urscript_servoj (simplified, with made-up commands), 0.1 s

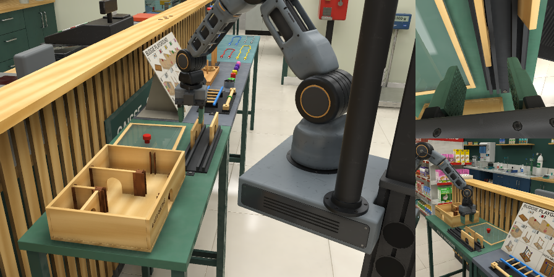R joints 9 34 105 1 41 54, 507 -68 116, 0 1 -100, -90 -44 -1, 52. Torso joints 529. Base. Camera -223 924 600, 51 -76 -41, -83 -56 1
servoj([0.1553, 0.5884, 1.8363, 0.0182, 0.7183, 0.9449])
rq_move(113)
set_torso([0.529])
set_base([0.000, 0.000, 0.0000])

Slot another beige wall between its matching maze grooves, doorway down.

servoj([0.1667, 0.5934, 1.8299, 0.0023, 0.7181, 0.9704])
